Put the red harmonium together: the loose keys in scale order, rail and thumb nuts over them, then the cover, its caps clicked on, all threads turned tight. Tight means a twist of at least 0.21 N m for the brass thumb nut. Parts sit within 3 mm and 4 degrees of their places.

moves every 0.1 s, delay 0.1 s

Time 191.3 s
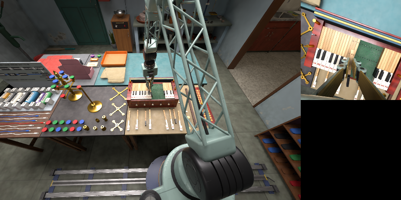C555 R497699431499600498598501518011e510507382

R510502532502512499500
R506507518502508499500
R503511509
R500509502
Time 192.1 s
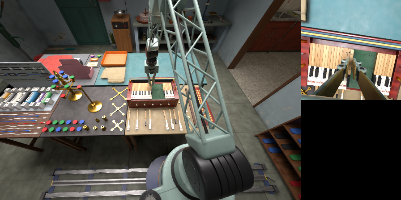C555 R501702443500600500600500503011e514514388

R501503500
R500505500
R500506500
R500505500
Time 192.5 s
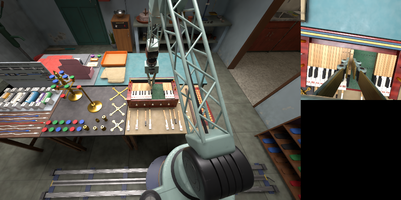C555 R501704443500600500600500503011e514515388

R500505500
R500505500
R500504500
R499503500
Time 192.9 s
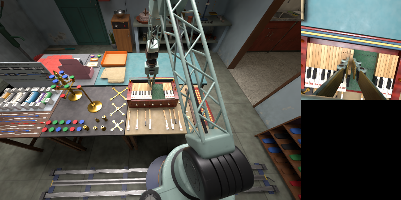C555 R501706442500600500600500503011e514517390

R499503500
R499504500500501500500
hold
hold
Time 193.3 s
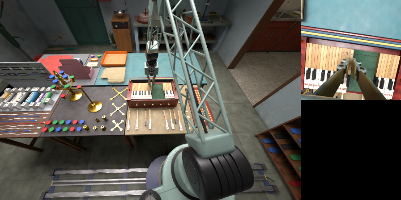C555 R501707442500600500600500503011e513517390

hold
R500500500500500500511
hold
hold
hold
